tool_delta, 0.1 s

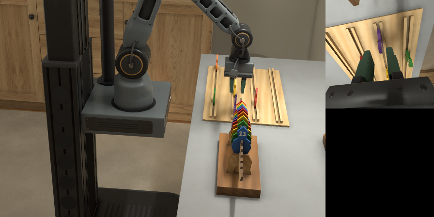R 273 771 1664, 0 100 0, -99 0 12, 26. Base. Camera 888, 1 46 89, 100 -2 0

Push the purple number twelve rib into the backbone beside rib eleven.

R500500502500500500500
